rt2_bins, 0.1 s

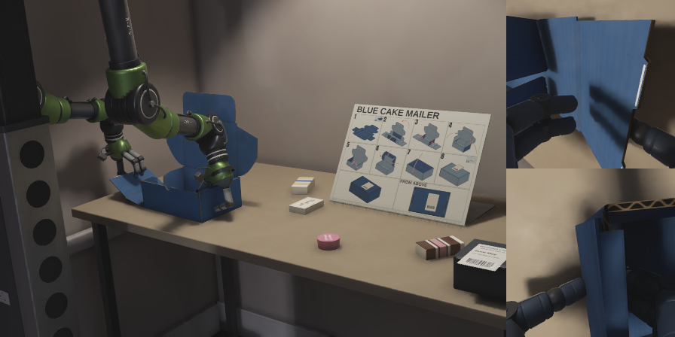R 395 -172 800, -9 22 -97, 7 97 21, 4, tips 0 -11 127, 12 10 129, -12 10 129. L 443 199 834, 9 -53 -84, 11 85 -52, 30, tips 0 26 129, 12 -20 131, -12 -21 131. Base. Camera -941 -1448 1423, 74 62 -26, 62 -78 -7

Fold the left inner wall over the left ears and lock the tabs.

0 128 128 128 128 128 128 255 128 128 128 128 128 128 128 128 128 128 127 131 130 128 128 205 128 128 128 128 129 128 128 129 128 128 128 128
